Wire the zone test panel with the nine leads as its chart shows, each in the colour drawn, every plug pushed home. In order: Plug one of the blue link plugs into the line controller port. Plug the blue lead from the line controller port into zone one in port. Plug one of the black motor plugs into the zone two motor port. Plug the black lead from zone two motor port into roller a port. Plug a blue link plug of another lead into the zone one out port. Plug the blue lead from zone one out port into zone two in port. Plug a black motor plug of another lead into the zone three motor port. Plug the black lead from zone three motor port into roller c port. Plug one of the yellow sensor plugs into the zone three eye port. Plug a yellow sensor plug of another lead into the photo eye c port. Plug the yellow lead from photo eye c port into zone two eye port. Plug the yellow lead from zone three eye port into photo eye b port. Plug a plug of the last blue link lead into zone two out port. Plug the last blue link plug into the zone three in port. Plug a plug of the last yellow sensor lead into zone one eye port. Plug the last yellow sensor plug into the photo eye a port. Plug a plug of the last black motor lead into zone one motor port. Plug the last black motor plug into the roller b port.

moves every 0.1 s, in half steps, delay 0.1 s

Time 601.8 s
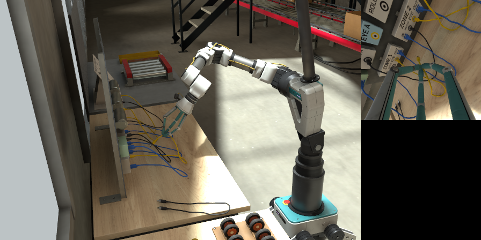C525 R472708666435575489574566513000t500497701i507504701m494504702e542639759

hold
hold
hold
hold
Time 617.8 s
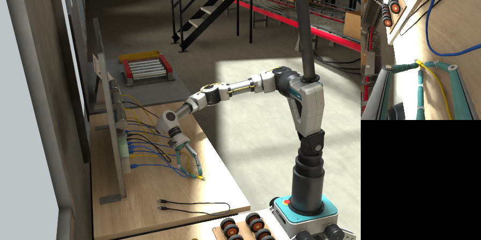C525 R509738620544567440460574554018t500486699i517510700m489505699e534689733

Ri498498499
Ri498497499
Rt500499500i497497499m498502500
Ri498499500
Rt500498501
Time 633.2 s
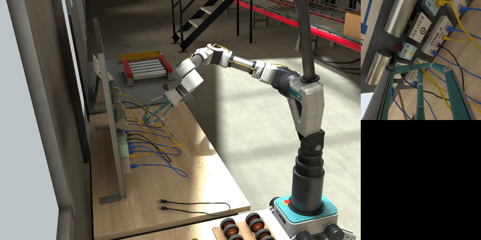C525 R449688663419556482555583512003t500492698i507502699m491503699e541642758

R451506490
R467502492
hold
hold
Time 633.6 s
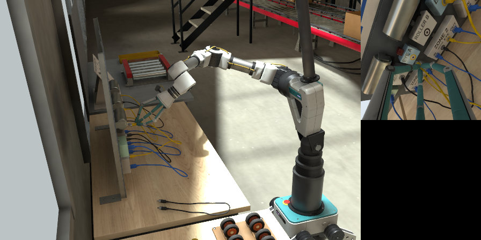C525 R441689661419556482555583513003t500492698i507502699m491503699e540643754

hold
hold
R502498499
hold
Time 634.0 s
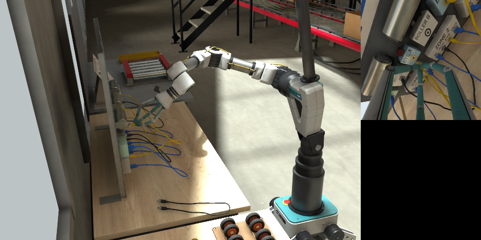C525 R441689661419556482555583513003t500492698i507502699m491503699e540643754

hold
hold
hold
hold
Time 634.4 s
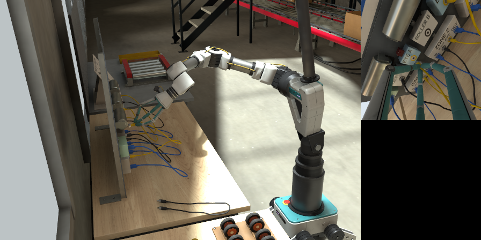C525 R441690661419556482555583512003t500492698i507502699m491503699e540643754

hold
R493496499
R484494498
R480494498
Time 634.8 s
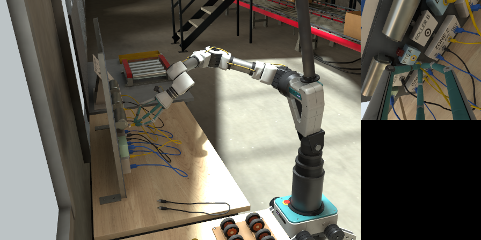C525 R440689661419556482554583512003t500492698i507502699m491503699e539643754

R483494496
R485494495
R489496494
R491498495
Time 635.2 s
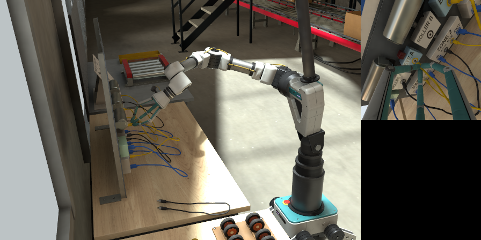C525 R437689661419556482555583513003t500492698i507502699m491503699e539644752

R493502494499500503500
R496502495497500510500
R496506495497500514500
R496506495497500519500
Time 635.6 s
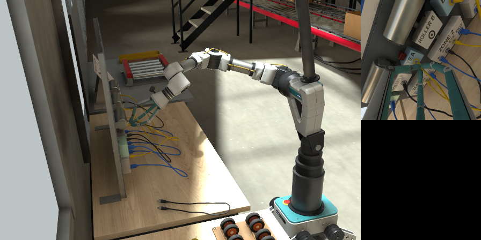C525 R435689660418554482553584512003t500493698i507503699m491504699e539645752

R494506496496500521500
R492506497495500524500
R493506499496500521500
hold
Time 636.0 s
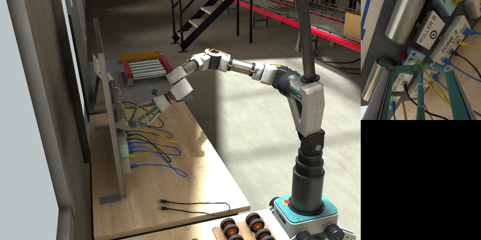C525 R434690660412544480543590510004t500493698i508504700m491505699e538647754

hold
R495498498500500504500
hold
hold
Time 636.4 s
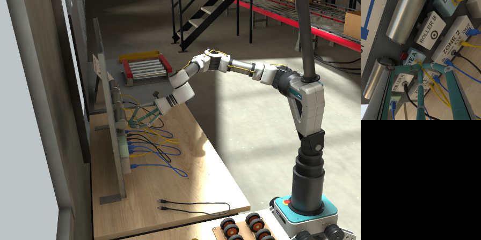C525 R434690660411540480539592509005t500493698i508505700m491505699e538647754

hold
R501498497500500500500
hold
hold
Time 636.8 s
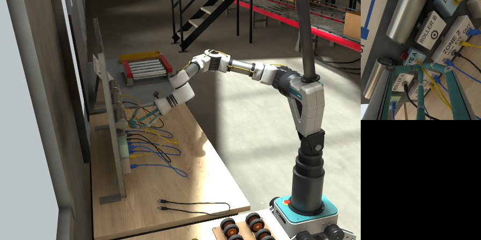C525 R434690660411540480539592509004t500493698i508504700m491504699e538647754

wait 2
R497496499t500501500i492496497m507497498
R496496500t500502500i491496497m508497498
R493496499
R491496499
hold
